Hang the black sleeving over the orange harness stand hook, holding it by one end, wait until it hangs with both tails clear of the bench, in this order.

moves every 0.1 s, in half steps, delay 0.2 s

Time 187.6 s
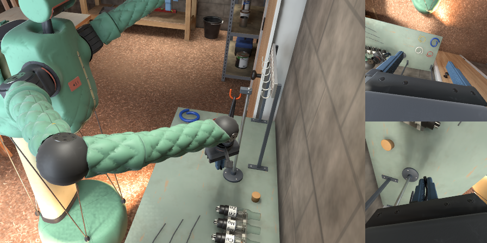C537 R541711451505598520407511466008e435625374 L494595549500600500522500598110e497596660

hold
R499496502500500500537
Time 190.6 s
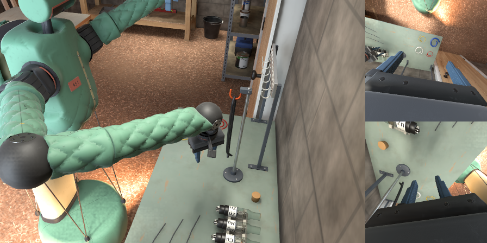C537 R526695446505598520407511466045e419620366 L494595549500600500522500598110e497597660

hold
hold
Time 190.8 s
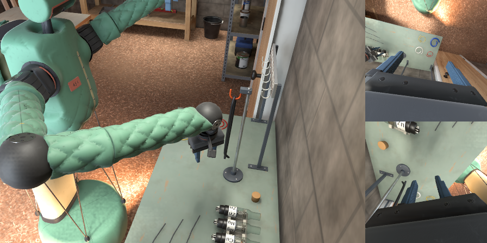C537 R526695446505598520407511466045e419620366 L494595549500600500522500598110e497597660

hold
hold
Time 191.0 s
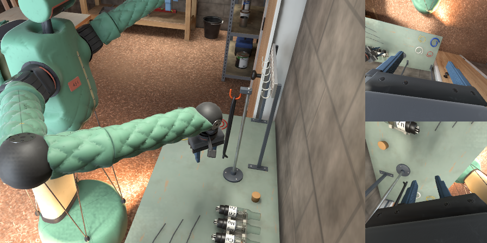C537 R526695446505598520407511466045e419620366 L494595549500600500522500598110e497597660

hold
hold
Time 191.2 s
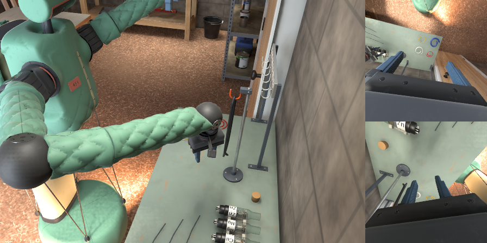C537 R526695446505598520407511466045e419620366 L494595549500600500522500598110e497597660

hold
hold
